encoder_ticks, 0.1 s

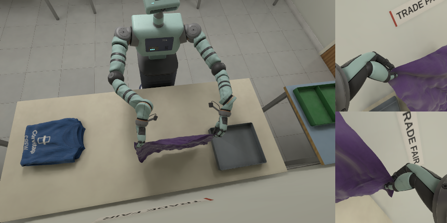R joints 85 31 -46 56 40 -81 60, 759 -197 326, 37 -38 -85, 92 0 40, 0, tips 14 35 105, 17 43 105, 3 38 104. L joints 73 40 -27 57 73 -56 35, 758 220 326, 37 -38 -85, -92 0 -40, 0, tips 13 -34 104, 18 -46 105, 4 -39 104. Torso joints 265. Base. Camera 955 -130 1202, -39 12 -92, 15 99 6
3011,2404,1523,2687,2506,1122,2727,0,14,35,105,17,43,105,3,38,104,2880,2508,1746,2693,2882,1413,2442,0,13,-34,104,18,-46,105,4,-39,104,265,0,0,2048

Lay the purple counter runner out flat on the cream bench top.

2979,2415,1517,2725,2475,1130,2757,0,15,57,96,16,28,99,4,33,101,2844,2513,1747,2726,2857,1448,2439,0,15,-51,97,17,-35,101,4,-34,102,265,0,0,2048
